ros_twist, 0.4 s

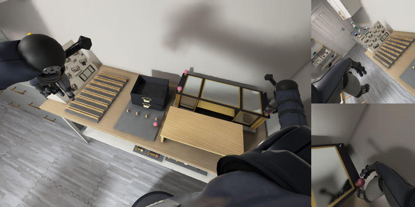R 247 -777 204, 2 10 -99, -25 -96 -11, 36, tips 15 21 124, 24 72 126, 6 73 125, -10 41 61, -22 39 55. L 529 101 475, 0 0 -100, -87 -50 0, 29, tips 15 -25 124, 24 -68 125, 7 -69 125, -10 -40 66, -21 -39 60. Base. Head -25 52. Camera 117 -32 827, 56 -26 -79, -43 -90 0

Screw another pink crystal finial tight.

right_twist: {linear: {x: -0.001, y: 0.001, z: 0.000}, angular: {x: 0.00, y: -0.01, z: 1.93}}
right_gripper: {position: 0.037}
right_thumb: {thumb_x: 0.000, thumb_y: 0.000, thumb_z: 0.000}
right_index: {index_x: 0.000, index_y: 0.000, index_z: 0.000}
right_middle: {middle_x: 0.000, middle_y: 0.000, middle_z: 0.000}
right_ring: {ring_x: 0.000, ring_y: -0.001, ring_z: 0.006}
right_little: {little_x: 0.000, little_y: 0.000, little_z: 0.007}
left_twist: {linear: {x: 0.000, y: 0.000, z: 0.000}, angular: {x: 0.00, y: 0.00, z: 0.00}}
left_gripper: {position: 0.029}
left_thumb: {thumb_x: 0.000, thumb_y: 0.000, thumb_z: 0.000}
left_index: {index_x: 0.000, index_y: 0.000, index_z: 0.000}
left_middle: {middle_x: 0.000, middle_y: 0.000, middle_z: 0.000}
left_ring: {ring_x: 0.000, ring_y: 0.000, ring_z: 0.000}
left_little: {little_x: 0.000, little_y: 0.000, little_z: 0.000}
cmd_vel: {linear: {x: 0.000, y: 0.000}, angular: {z: 0.000}}
head: {pan: 0.00, tilt: 0.00}
